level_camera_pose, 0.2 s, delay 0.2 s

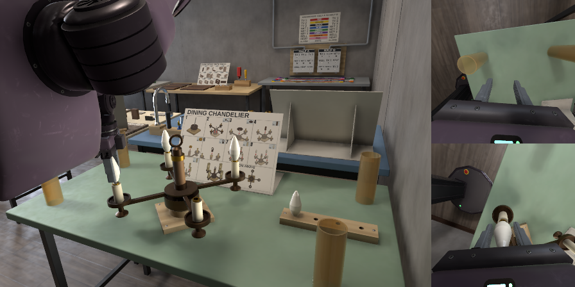R -309 342 754, 2 100 0, -7 0 100, 45. L -542 290 1014, 0 100 0, 60 0 80, 46. Base. Camera 1308, -2 33 94, 100 5 0
R423585438502600500493500600045 L364573504500600500560500580046 B500500500

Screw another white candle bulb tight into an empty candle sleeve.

R423585439502600500493500600027
